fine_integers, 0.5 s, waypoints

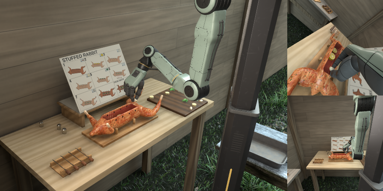R 431 -96 137, 7 -10 -99, 45 89 -6, 2, tips 19 39 149, 22 68 151, 8 53 85, -13 49 76. Base. Camera -15 1236 839, 25 -86 -44, -95 -30 4
43100,-9605,13714,6928,29627,-1284,249,1921,3891,14862,2151,6829,15080,837,5271,8450,-1336,4930,7579,0,0,0

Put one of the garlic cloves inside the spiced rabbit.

44157,-6330,13514,6932,29578,-1079,53,1928,4163,14806,2147,6531,15035,835,5270,8439,-1335,4935,7576,8,1,-7
